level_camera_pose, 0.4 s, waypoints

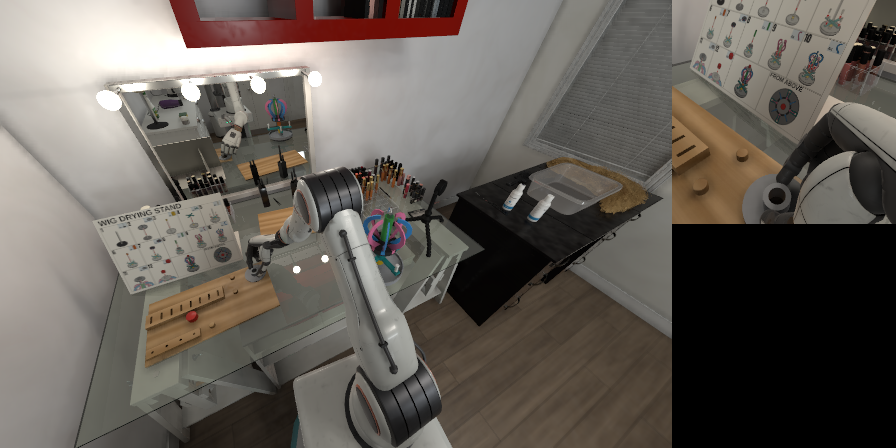R -330 768 534, -32 87 -38, -77 -1 64, 18, tips 22 39 176, 22 93 178, 9 62 105, -14 57 93, -30 56 85. Base. Camera 802, 0 69 72, 100 0 0
R417692383468587462423499564018t500500500i500500500m500500500r500500500l500500500 B500500500

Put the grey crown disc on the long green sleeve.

R417692383468587462423499564001t501517496i502482495m500500496r500501497l500500497
